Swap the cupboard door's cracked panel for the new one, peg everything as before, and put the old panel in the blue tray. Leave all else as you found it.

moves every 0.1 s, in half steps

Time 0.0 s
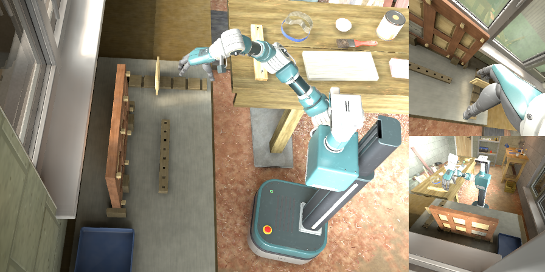C559 R531819504500600499402500518096t515488623i521606624m504606625r487607622l472604602e609823534

R502498498
R502496498
R504488496e498492500
R504478496e498480502
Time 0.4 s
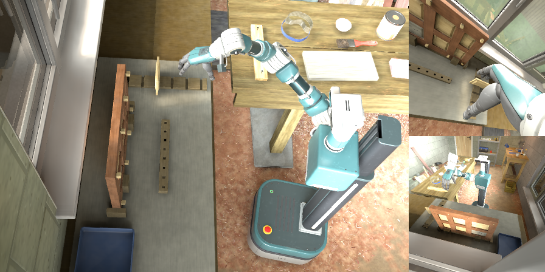C559 R531817504500600499402501518096t515488623i521606624m504606625r487607622l472604602e609822533

R502468498e500470502
R502462498e500462500
R502452498e500456496
R502444498e499450490
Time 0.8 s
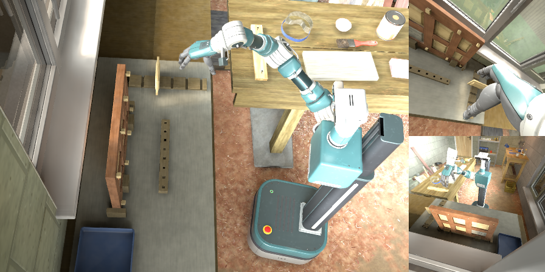C559 R531808504501600499402501518096t515488623i521606624m504606625r487607622l472604602e609814533

R502448498e499454494
R504456496e498460500
R502460498e498462502
R502458498e498460500
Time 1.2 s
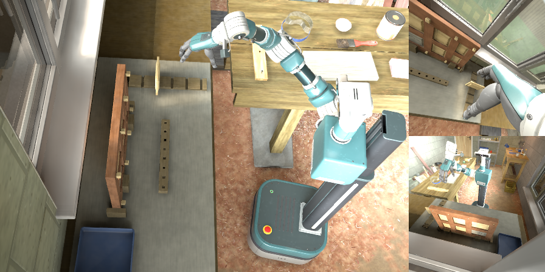C559 R531799504501600499402501518096t515488623i521606624m504606625r487607622l472604602e609804532

R502454498e500458498
R502456496e500460500
R502458496e498460500
R502460498e498460502
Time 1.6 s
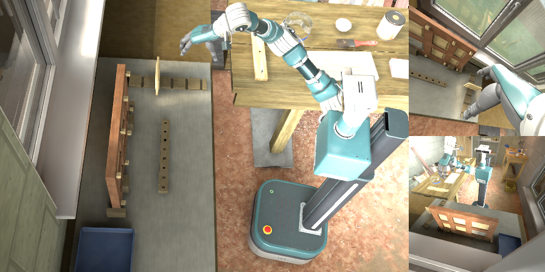C559 R531789504500600499402501518096t515488623i521606624m504606625r487607622l472604602e609795532

R504458498e500460502
R504456498e500458498
R504458496e498460498
R502458496e498462500
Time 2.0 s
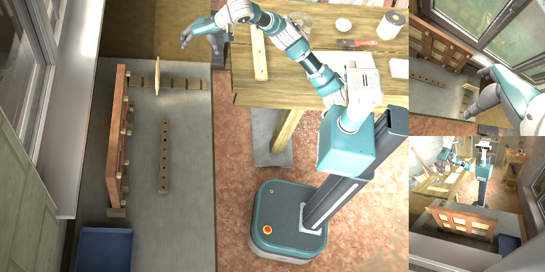C559 R531780504501600499402501518096t515488623i521606624m504606625r487607622l472604602e609786532

R502458496e498460500
R502456498e500458500
R502456498e500458500
R502456498e498460500
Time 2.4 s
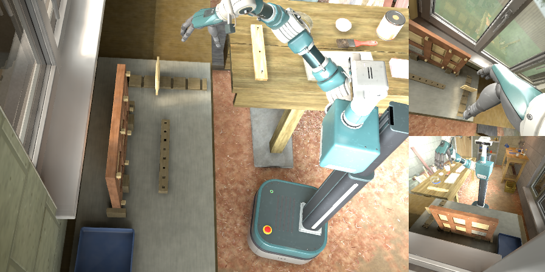C559 R531772504500600499402501518096t515488623i521606624m504606625r487607622l472604602e609777532

R504456496e498460500
R504458496e498460500
R504462496e498462504
R502472498e499470508
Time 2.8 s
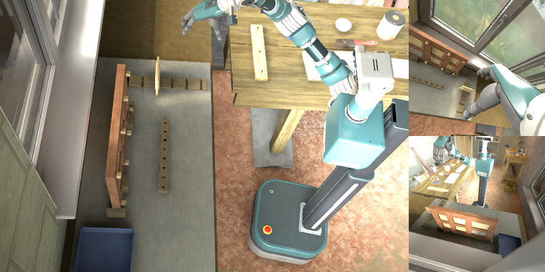C559 R531763504500600499402501518096t515488623i521606624m504606625r487607622l472604602e609768533

R502482498e499482506
hold
hold
hold
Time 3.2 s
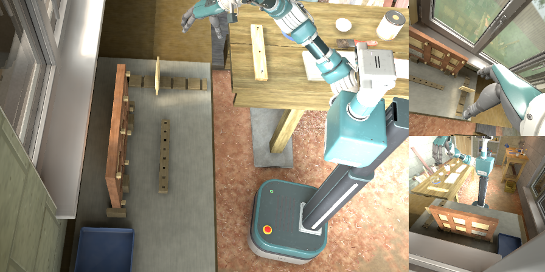C559 R531761504500600499402501518096t515488623i521606624m504606625r487607622l472604602e609766534

hold
hold
B501501501
B506505505
B516512513
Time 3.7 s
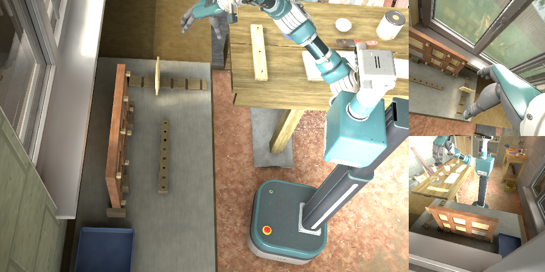C559 R530761503500600499401500517096t515488623i521606624m504606625r487607622l472604602e608765533

B527519522
B536526530
B541531534
B544534536
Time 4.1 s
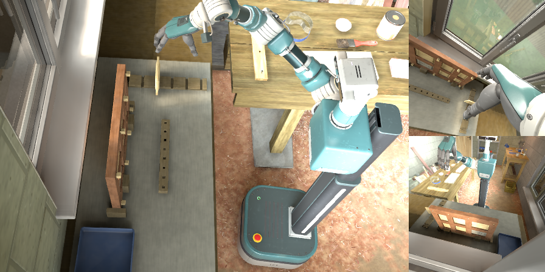C559 R507762479501600499400501508096t515488623i521606624m504606625r487607622l472604602e586765518

B543533535
B539530533
B533525528
B525519521
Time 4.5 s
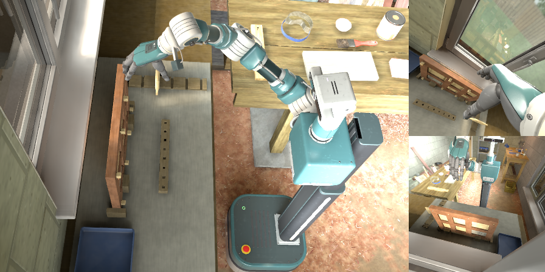C559 R488761453501600500400501499096t515488623i521606624m504606625r487607622l472604602e562765499

B515511513
hold
hold
hold
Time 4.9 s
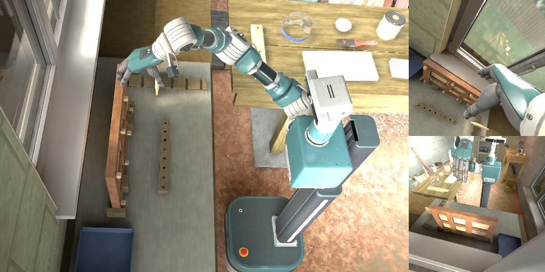C559 R487761450500600499400500497096t515488623i521606624m504606625r487607622l472604602e556765495

hold
hold
hold
hold
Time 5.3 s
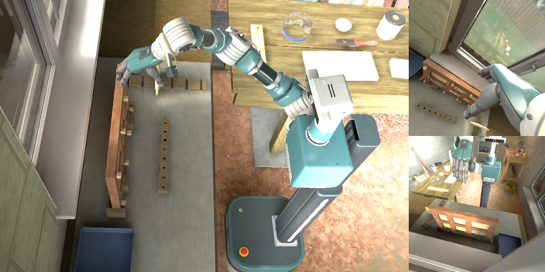C559 R486761449501600500400501497096t515488623i521606624m504606625r487607622l472604602e556765494

hold
R504498498
E494512
E482538
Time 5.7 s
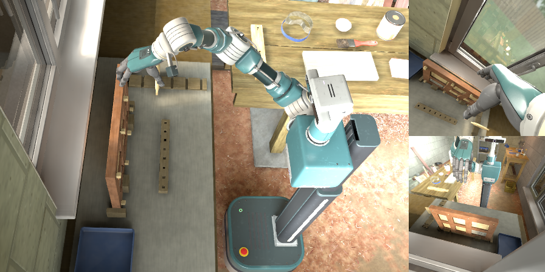C559 R486761450501600499400501497096t515488623i521606624m504606625r487607622l472604602e556765494

E466572
E453599
E448610
E453600
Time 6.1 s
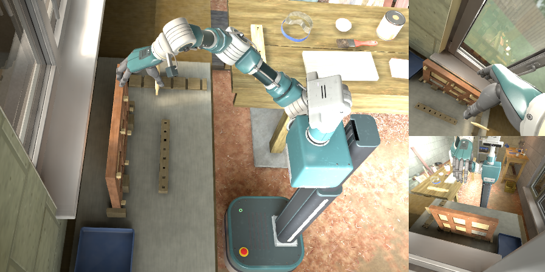C559 R486761449501600499400501497096t515488623i521606624m504606625r487607622l472604602e556765494

E466572
hold
hold
hold
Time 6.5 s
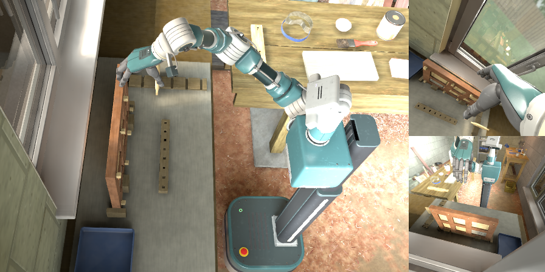C559 R486761449501600499400501497096t515488623i521606624m504606625r487607622l472604602e556765494

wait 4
Rm500498500
Ri498500500m500481499r500489501l500498501
Ri496500500m500456485r500458494l502476507
Ri495500500m502445462r502437467l506446496
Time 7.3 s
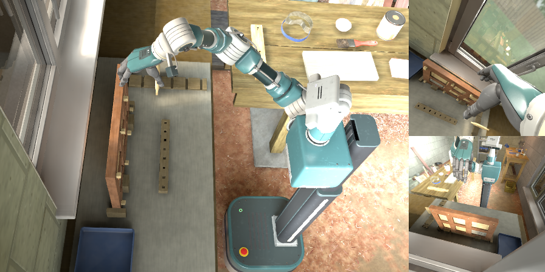C559 R486761449501600499400501497092t515488623i519606624m504584623r487590622l472597605e556765494

Rm502459456r503450448l507439468
Ri498500500m502483469r502477457l505462455
Rl501489465
Rm500499494l500500486
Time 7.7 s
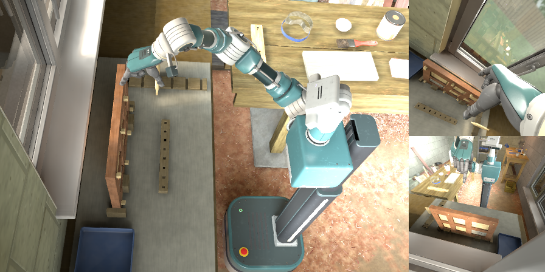C559 R486761449501600499400501497072t515488623i516605624m506544579r490540571l479538566e556765494

Rm500500496r500500498l500501494
R503500495m500500497r500500498
R504500487496500503500r500500498
R503500471493498503500r500500498e500500500
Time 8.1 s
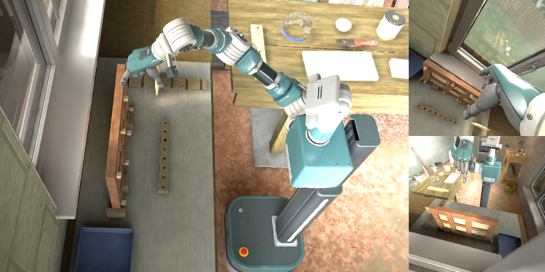C559 R486761449500600498400500497072t515488623i515606624m506544575r490539569l478539560e556766494

R503500451487496505500e504496499
R505500430479496506500r500500498e504494499
R511502415473496507500r500501499e502496500
R518508399466496504500r500501499e504496501
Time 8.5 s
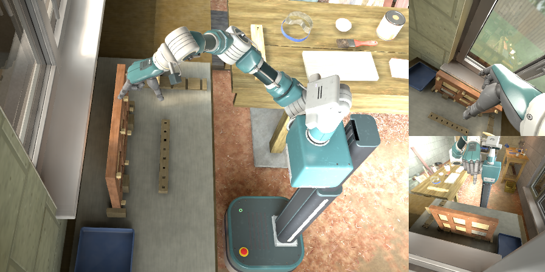C559 R486762437497599487400496495072t515488623i515606624m506544575r490539567l478539560e557764494

R527514385457496498500e504494501
R540518375451496491500e504494501
R551522370446498482500e506492501
R561528371440500471500e507492503
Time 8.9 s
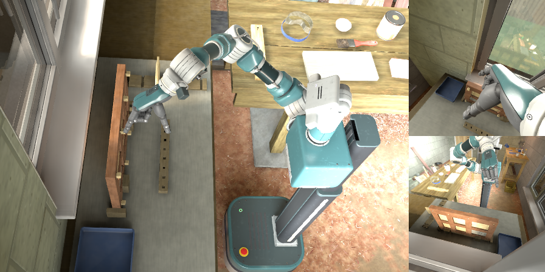C559 R494765408502588452400499494072t515488623i515606624m506544575r490540566l478539560e558762494

R570530375435504459500e507492505
R574532386435508447500e507490503
R575536399435514437500e509490502
R568536416435520427500e509492504
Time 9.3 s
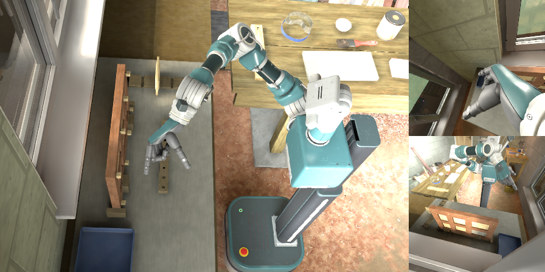C559 R509771382524551418406532493072t515488623i515606624m506544575r490540566l478539560e560759494

R555538435438528416500e507492505
R538538454440534409500e507492505
R519542472444540407500e509492502
R500548492448546408500
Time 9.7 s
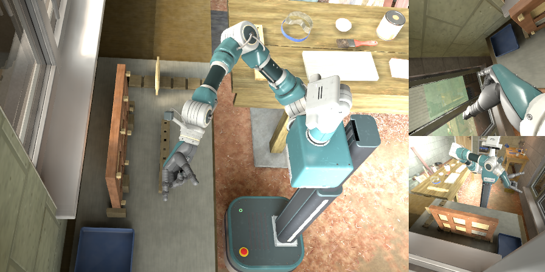C559 R517777371516495401441579487072t515488623i515606624m506544575r490540566l478539560e563757495

R487554508453550411500
R477558527458554414500
R469562540461554420500
R468566549464554427500
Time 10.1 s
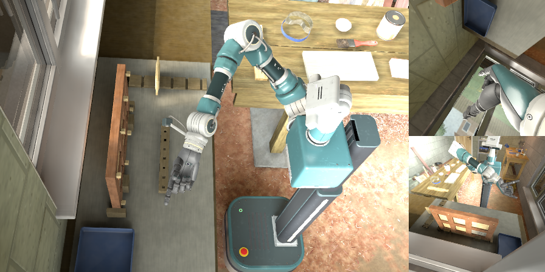C559 R510788377465468412490595470072t515488623i515606624m506544575r490540566l478539560e565755496

R469566555468554437500
R474560556472550448500
R480554555478544457500
R483548550482536467500e504496501
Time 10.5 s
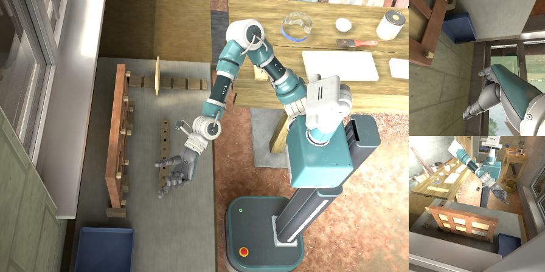C559 R502802390425474439512585449072t515488623i515606624m506544575r490540566l478539560e566754497

R489536539485528476500e504494499
R497524525491520483500e502496500
R500510512496512491500
hold
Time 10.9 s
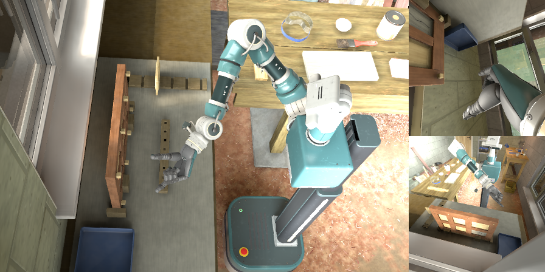C559 R500808398413481454515579440072t515488623i515606624m506544575r490540566l478539560e567753496

R502500498
hold
hold
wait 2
R505498495
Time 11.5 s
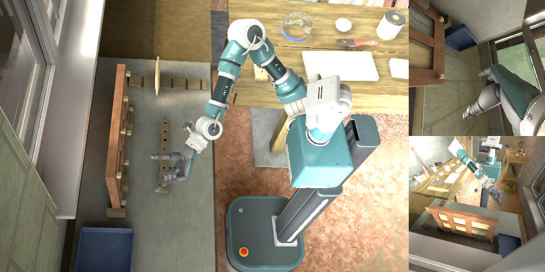C559 R500808398413481454515579440072t515488623i515606624m506544575r490540566l478539560e567753496

R507498495
hold
hold
hold
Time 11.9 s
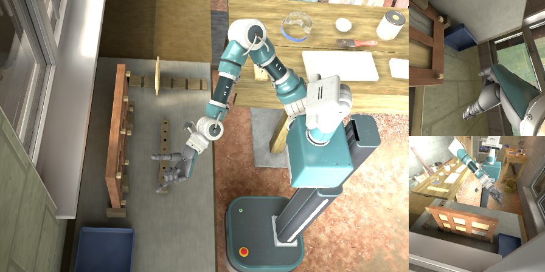C559 R500808397413481454515579441072t515488623i515606624m506544575r490540566l478539560e567752496

R500500498491500498500t500503501i500497501
R500502498480500493500t500509502i500492502
R498506498468502490500t500511501i500489501
R498506498459502487500t500511500i500487500
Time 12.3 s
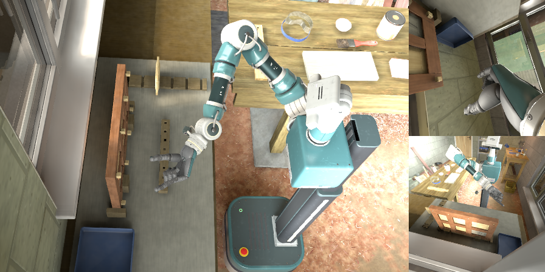C559 R499808397412479458518567428057t515498625i516595626m506544575r490540566l478539560e562761502

R495506497455502486500t500510500i500489500
R495506497453504486500t500511500i500488500
R498506498450504485500t500513500i500487500e469618532
R498506498450502485500t500511500i500488500
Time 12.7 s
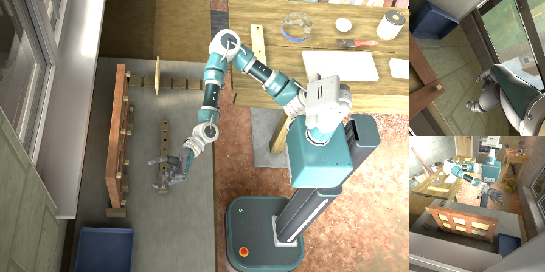C559 R498810398408477469522535409035t515512625i516579625m506544575r490540566l478539560e554785510

R498506498450502485500t500510500i500495500
R496506499450504485500t500502500i500497500
R495506497450504485500t500502500
R495506497451504487500i500497500e497602494
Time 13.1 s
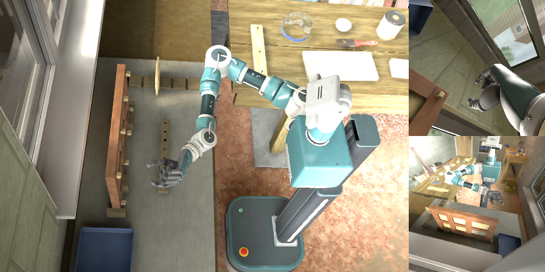C559 R496812399404479480521497402028t515517625i516575625m506544575r490540566l478539560e551809512

R495506497451504487500t500510498i500489498m500500498r500500498l501500498
R497504496450502485500t500503500i500498500m500500499r500500499l501500499
R496506499450502485500t499500500i500503500e504584477
R496504499450504485500t500497501m500500501r500500501l500500501
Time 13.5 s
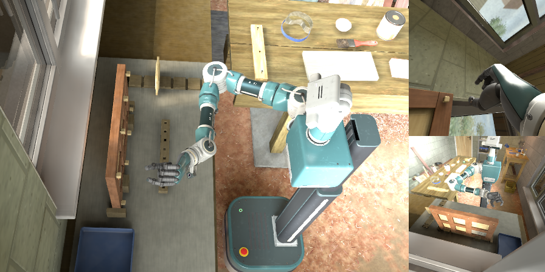C559 R494813399402484489516460410023t515520624i516573625m506544573r490540565l479539559e551827509

R497506496450504485500t500498500i499503500
R495504497450504485500e506564464
R496504499451504487500
R496504499451504487500
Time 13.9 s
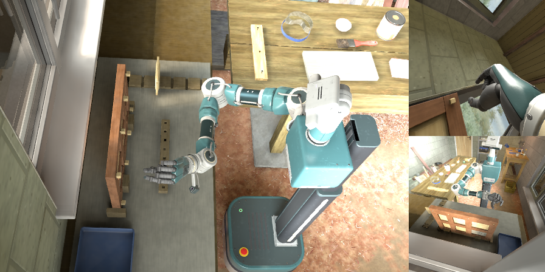C559 R493815399400493497508429430025t515519624i515574625m506544574r490540566l479539560e553842501

R496506499452504484500e508550458
R496504499452504484500
R494504499450504485500
R494506499450504485500e512540453
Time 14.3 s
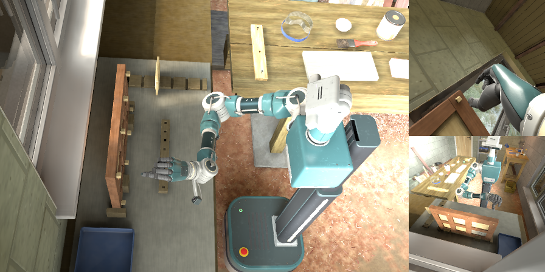C559 R491816400400504500496408461025t515519624i515574625m506544574r490540566l479539560e555852492

R494504501452504484500
R492504501453502486500
R471510499457502496500
R451516499463502507500e501512463
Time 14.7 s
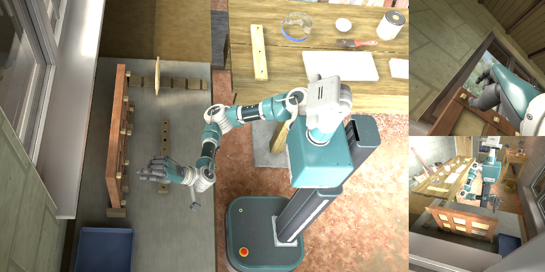C559 R488818400401511499489401490025t515519624i515574625m506544574r490540566l479539560e557859482

R447518498478500514500
R457512498491500516500
R475506497498500513500
R487504496
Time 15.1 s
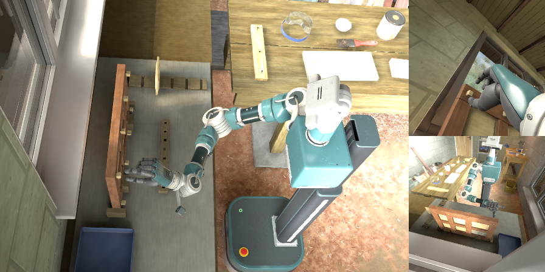C559 R478821400400501498499400500025t515519624i515574625m506544574r490540566l479539560e556859478

R496502499501500504500
hold
hold
R502498498
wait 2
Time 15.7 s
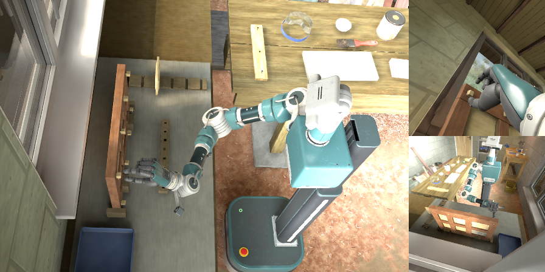C559 R477821400400499498501400500025t515519624i515574625m506544574r490540566l479539560e556858478

hold
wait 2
R491504498500500498500t500505500i500496500
R482508499500502498500
R479506498t500505500i500496500
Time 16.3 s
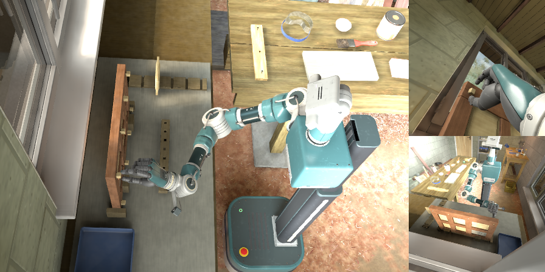C559 R474822401400500499500400500020t515523624i515572625m506544574r490540566l479539560e556858477

R481502497t500504500i500496500
R487500498t500504500i500496500
R493500497t500504500i500496500
R498500498t500504500i500496500
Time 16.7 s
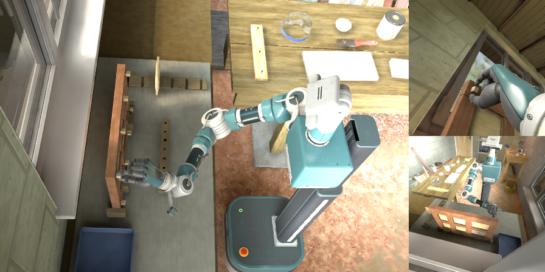C559 R472822400400500499500400500013t515528624i515567625m506544574r490540566l479539560e555857476

Rt500504500i500496500
Rt500504500i500496500
Rt500504500i500495500
Rt500504500i500495500
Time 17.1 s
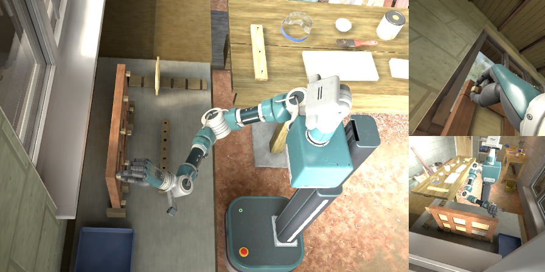C559 R471822401400500499500400500006t515533624i515563626m506544574r490540566l479539560e555857476

Rt500504500i501495500
Rt500504500i500500499
Rt501509497i502490497m500500499r500500499l500500499
Rt502519493i503479492m500500497r500500497l501500497
Rt503526488i505471487
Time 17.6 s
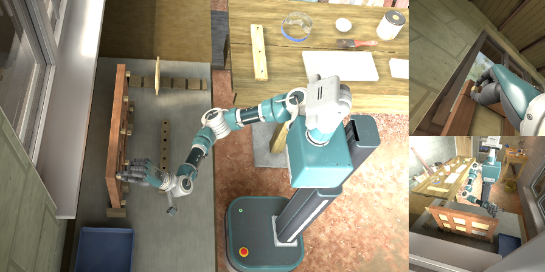C559 R471822401400500499500400500002t516535624i516561625m506544573r490540565l479539559e555857476

Rm500500497r500500497l501501497
Rm500500497r500500497l501500497
Rm500500497l502498501
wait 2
Rl501499502
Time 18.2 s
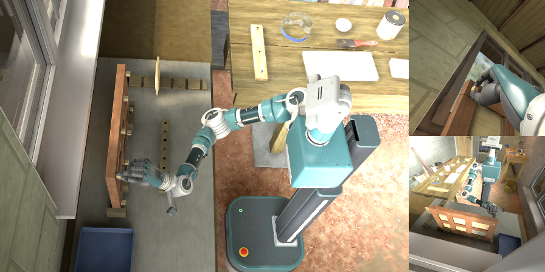C559 R471822401400500499500400500002t516536624i516560625m506544568r490540561l481537558e555857476

Rl502499502
Rl502499502
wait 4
R518500497
R532500498
R540500499
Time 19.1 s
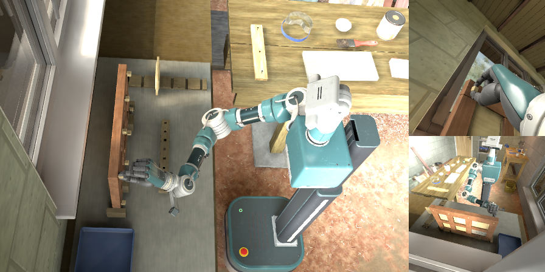C559 R474822401400500499500400501002t516536624i516560625m506544568r490540562l481536559e556858477

R542500498e506508511
R544500498
R546500497502500498500
R548504497502500487500
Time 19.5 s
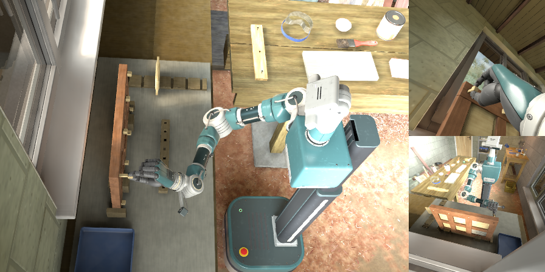C559 R482823401400501499499400500002t516536624i516560625m506544568r490540562l481536559e558861479

R551508499500500478500
R552520505499500464500
R550530509501500451500e522524500
R540540517502500445500e516516501
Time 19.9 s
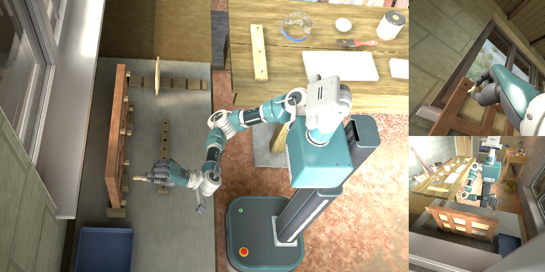C559 R493828402404526499474404500002t516536624i516560625m506544568r490540562l481536559e563866480

R526548522502500443500e513512502
R517552525501500441500e510510500
R515552528501500441500e507508497
R515554526501500441500e503506493
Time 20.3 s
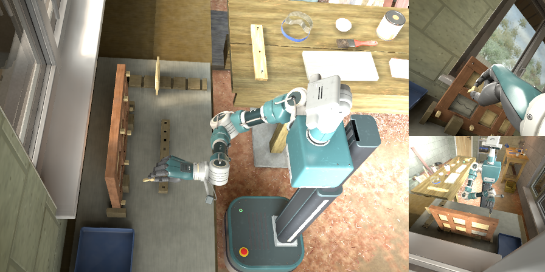C559 R498840408423564499436423499002t516536624i516560625m506544568r490540562l481536559e565868480

R515556526501500441500e500504492
R515556526501500441500e500500490
R513556526501500441500e498500490
R513556526501500441500e494496491
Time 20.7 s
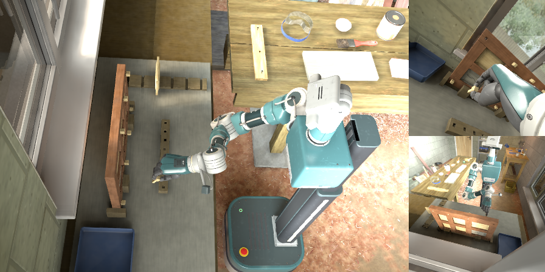C559 R502853414458591499409458499002t516536624i516560625m506544568r490540562l481536559e565869478

R513558524502500443500e483482509
R510562522500500447500e479472528
R508566521500500455500e485474537
R506560513501500471500e492484534
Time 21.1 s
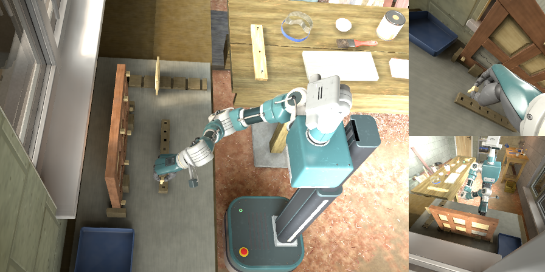C559 R505867419495600500400495499002t516536624i516560625m506544568r490540562l481536559e562865483

R505548503502500487500e502498522
R504530497
R504516497
R502508498
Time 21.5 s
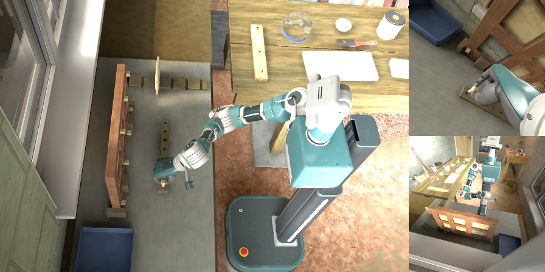C559 R506875420501600500400501499002t516536624i516560625m506544568r490540562l481536559e563865486

hold
hold
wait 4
R504506499500502502500
R506516499503502504500
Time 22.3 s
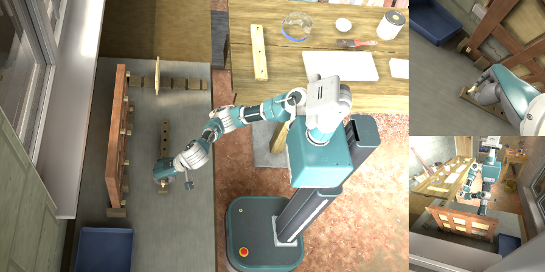C559 R506876420500600500400500500002t516536624i516560625m506544568r490540562l481536559e563866486

R504524499
R502524500
R502520500
R502514498
